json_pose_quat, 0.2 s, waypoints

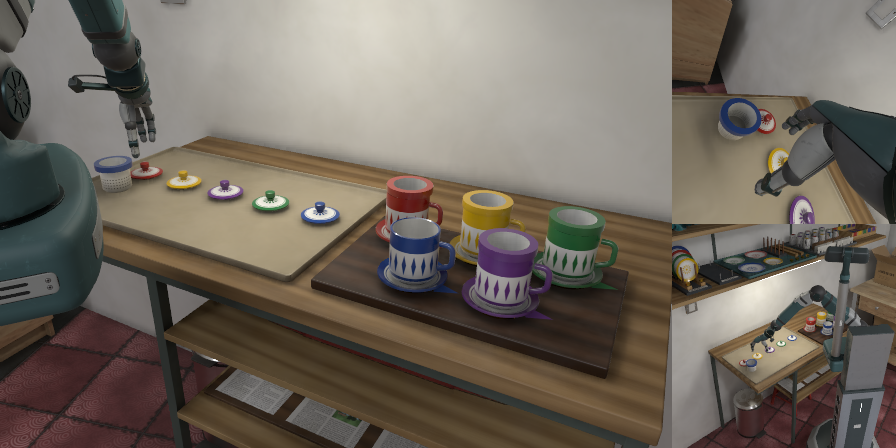R 259 603 119, 0 -1 -100, 33 94 -1, 88, tips 15 -5 124, 21 98 126, 4 99 125. Base. Camera 162 -597 484, 37 82 -44, 91 -41 0
{"arm": {"position": [0.259, 0.603, 0.119], "rotation": [0.002, 0.167, 0.986, -0.003], "gripper": 0.088, "thumb": [0.015, -0.005, 0.124], "index": [0.021, 0.098, 0.126], "middle": [0.004, 0.099, 0.125]}, "base": [0.000, 0.000, 0.000]}

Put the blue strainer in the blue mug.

{"arm": {"position": [0.223, 0.642, 0.110], "rotation": [0.001, 0.137, 0.991, 0.001]}}
